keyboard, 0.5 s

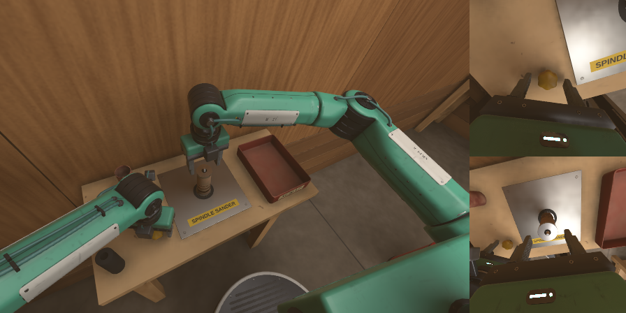R -21 488 354, 0 100 2, 88 -1 48, 68. L -140 609 205, -1 100 1, 100 1 -5, 68. Base. Camera 638, 10 77 63, 99 -13 0

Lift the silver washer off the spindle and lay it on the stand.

R> a1 f21 w1 x40 L> a21 r91 s22 q13
